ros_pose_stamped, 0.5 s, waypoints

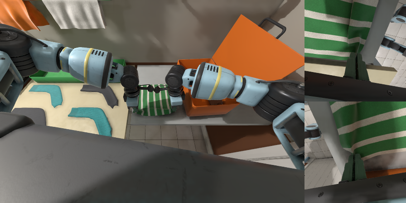R 464 -64 818, -14 -15 -98, 97 18 -16, 2. L 424 140 819, -15 -3 -99, -97 -17 15, 2. Base. Head 9 57. Camera 178 11 1308, 53 9 -84, 16 -99 0
right_pose: {position: {x: 0.4635, y: -0.0640, z: 0.8179}, orientation: {x: -0.633, y: -0.768, z: 0.101, w: 0.005}}
right_gripper: {position: 0.0024}
left_pose: {position: {x: 0.4244, y: 0.1405, z: 0.8187}, orientation: {x: 0.764, y: -0.641, z: -0.050, w: 0.059}}
left_gripper: {position: 0.0023}
base: {forward: 0.0000, left: 0.0000, turn_left: 0.000}
head: {pan: 0.162, tilt: 0.999}

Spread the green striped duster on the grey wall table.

right_pose: {position: {x: 0.4596, y: -0.0672, z: 0.8040}, orientation: {x: -0.636, y: -0.765, z: 0.079, w: -0.060}}
right_gripper: {position: 0.0000}
left_pose: {position: {x: 0.4210, y: 0.1360, z: 0.8030}, orientation: {x: 0.767, y: -0.642, z: -0.011, w: 0.014}}
left_gripper: {position: 0.0000}
head: {pan: 0.161, tilt: 0.999}
